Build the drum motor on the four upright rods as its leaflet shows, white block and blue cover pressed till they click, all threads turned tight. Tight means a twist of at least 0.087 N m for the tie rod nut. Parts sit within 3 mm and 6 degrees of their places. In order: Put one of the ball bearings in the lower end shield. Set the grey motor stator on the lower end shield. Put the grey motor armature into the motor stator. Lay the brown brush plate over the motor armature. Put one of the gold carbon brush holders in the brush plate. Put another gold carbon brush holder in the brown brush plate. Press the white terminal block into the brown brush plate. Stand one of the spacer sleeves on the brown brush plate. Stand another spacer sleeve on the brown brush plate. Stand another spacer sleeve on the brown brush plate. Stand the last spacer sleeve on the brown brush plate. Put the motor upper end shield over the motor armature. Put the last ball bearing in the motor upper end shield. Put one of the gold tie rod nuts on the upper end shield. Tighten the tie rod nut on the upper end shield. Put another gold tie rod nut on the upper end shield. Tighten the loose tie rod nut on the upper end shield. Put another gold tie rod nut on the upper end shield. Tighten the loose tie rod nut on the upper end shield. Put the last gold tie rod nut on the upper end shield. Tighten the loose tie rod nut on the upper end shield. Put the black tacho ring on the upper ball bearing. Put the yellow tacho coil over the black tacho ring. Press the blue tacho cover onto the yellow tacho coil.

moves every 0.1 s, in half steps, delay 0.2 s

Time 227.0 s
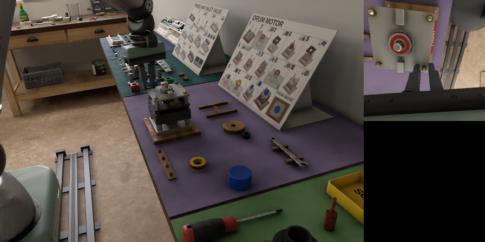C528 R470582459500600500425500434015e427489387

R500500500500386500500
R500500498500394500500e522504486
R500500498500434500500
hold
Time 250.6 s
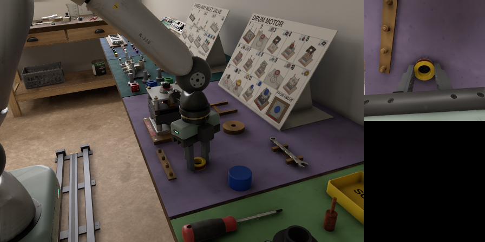C528 R503612401500600500579500561035e437493385

R500500500500500500490
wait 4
R500470500
R498440504
R489422527
R480416556
R471420579
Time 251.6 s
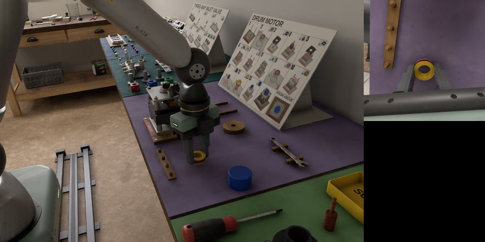C528 R502604402500600500579500561035e431490383

R466430591
R465438597
R463438597
R464438595
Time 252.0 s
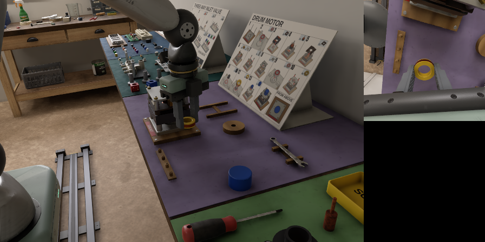C528 R496587420500600500579500561035e423487384

R464436595
R464442595
R468454589
R479492560
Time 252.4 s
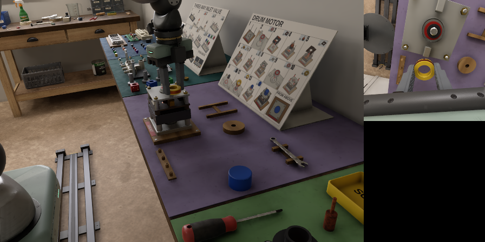C528 R487573441500600500579500561035e420487388

R491526527
R497526508
R498510502
hold
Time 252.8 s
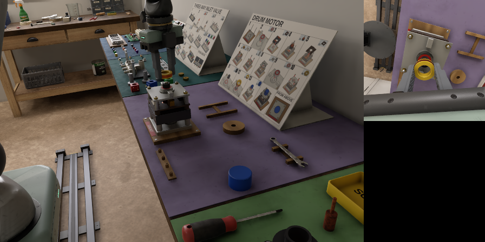C528 R483572452500600500579500561035e421488392

hold
R502508500
R502516500
R502520500
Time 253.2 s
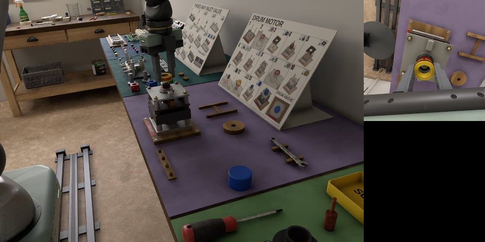C528 R483573452500600500579500561035e421489392

R500520498
R500518498
R500514500
R500508500
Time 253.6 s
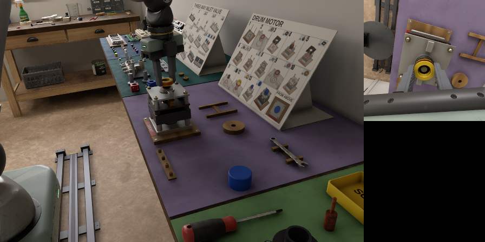C528 R484577452500600500579500561035e422489393

R500504500
hold
hold
R500502500500500500512
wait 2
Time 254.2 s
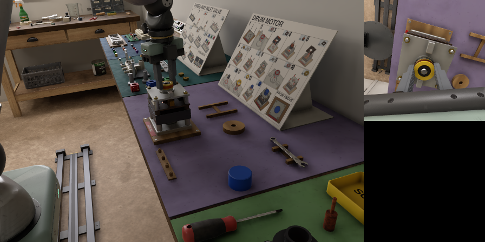C528 R484579452500600500579500561035e422489393

hold
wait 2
R502472496
R507448487
R527462453
